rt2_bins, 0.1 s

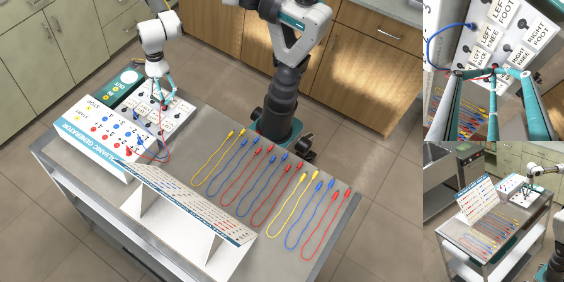R 544 -207 92, 5 12 -99, -99 -10 -7, 3, tips 0 -10 199, 7 4 200, -6 3 200. Base. Camera 1078 501 1157, -41 -36 -84, -67 74 1

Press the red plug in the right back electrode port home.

0 128 128 128 128 128 128 255 128 126 129 130 129 129 126 129 130 128 128 128
